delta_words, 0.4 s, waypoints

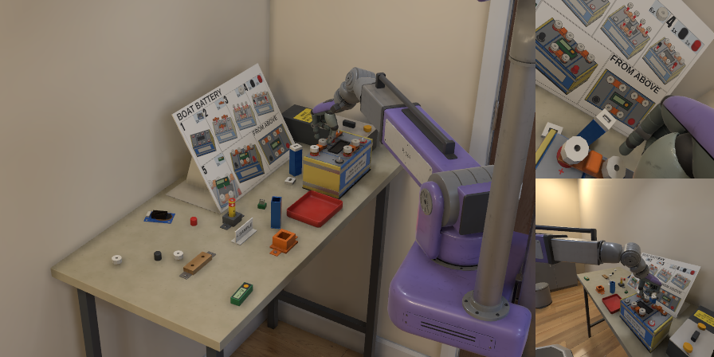R 162 1106 2131, 1 100 1, -73 0 68, 12, tips 15 25 122, 15 69 123, 7 36 87, -9 32 78, -18 32 70. Base. Camera 1245, 0 50 86, 100 0 0

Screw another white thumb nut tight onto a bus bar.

R down 2 away 2 tipnear 1 ccw 47 close 1t500501499i500500500m500500500r500500500l500500500 B500500500
